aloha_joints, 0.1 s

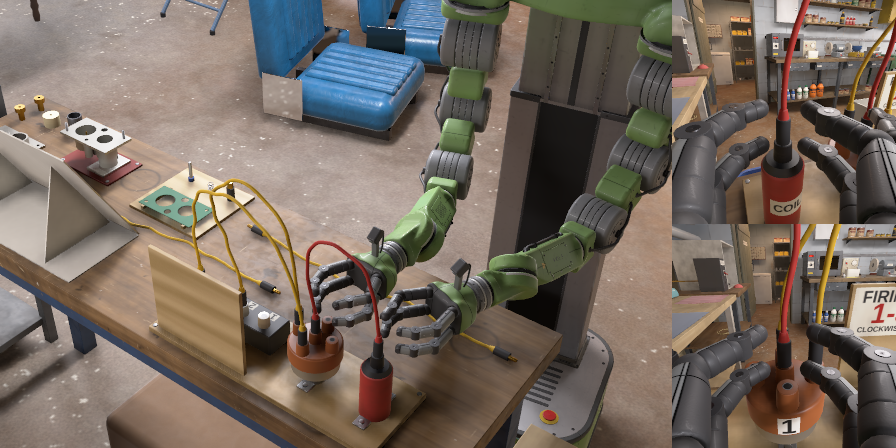R joints -10 -7 57 58 -46 -34 150, 752 -187 155, 97 -24 -1, -24 -97 1, 32, tips 18 -21 146, 18 27 147, -18 22 147, -18 -21 146. L joints -15 10 46 51 50 -25 54, 776 -56 176, 87 -50 1, -50 -87 -1, 26, tips 18 21 147, 18 -21 147, -18 -21 147, -18 21 147. Torso joints 587. Base. Camera 1788 331 1192, -72 -35 -60, -45 89 1
[-0.263, 0.179, 0.796, 0.885, 0.878, -0.434, 0.940, 0.20, 0.018, 0.021, 0.147, 0.018, -0.021, 0.147, -0.018, -0.021, 0.147, -0.018, 0.021, 0.147, -0.167, -0.131, 0.987, 1.017, -0.811, -0.588, 2.612, 0.25, 0.018, -0.021, 0.146, 0.018, 0.027, 0.147, -0.018, 0.022, 0.147, -0.018, -0.021, 0.146, 0.587, 0.000, 0.000, 0.000]

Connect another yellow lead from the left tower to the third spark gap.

[-0.224, 0.056, 0.873, 0.997, 0.872, -0.571, 1.003, 0.21, 0.018, 0.021, 0.147, 0.018, -0.022, 0.147, -0.018, -0.021, 0.147, -0.018, 0.021, 0.147, -0.113, -0.264, 1.081, 1.154, -0.322, -0.670, 2.097, 0.22, 0.018, -0.021, 0.146, 0.018, 0.022, 0.147, -0.018, 0.021, 0.147, -0.018, -0.022, 0.146, 0.590, 0.000, 0.000, 0.000]
